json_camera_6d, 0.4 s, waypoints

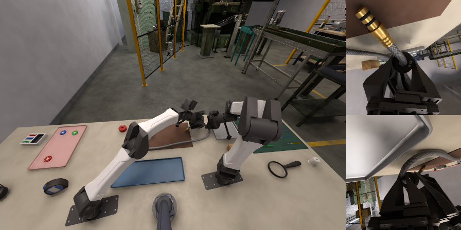R 226 80 784, -68 21 71, -52 54 -66, 10. L 171 61 788, 78 31 55, 9 -91 39, 50. Camera 1468, 0 -71 -71
{"right": {"position": [0.226, 0.080, 0.784], "rotation": [0.521, 0.815, 0.253, -0.521, 0.538, -0.662], "gripper": 0.010}, "left": {"position": [0.171, 0.061, 0.788], "rotation": [-0.622, 0.256, 0.740, 0.091, -0.915, 0.393], "gripper": 0.050}}

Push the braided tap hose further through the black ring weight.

{"right": {"position": [0.226, 0.081, 0.780], "rotation": [0.532, 0.784, 0.319, -0.450, 0.581, -0.678], "gripper": 0.000}, "left": {"position": [0.177, 0.063, 0.784], "rotation": [-0.616, 0.255, 0.746, 0.093, -0.916, 0.389], "gripper": 0.040}}
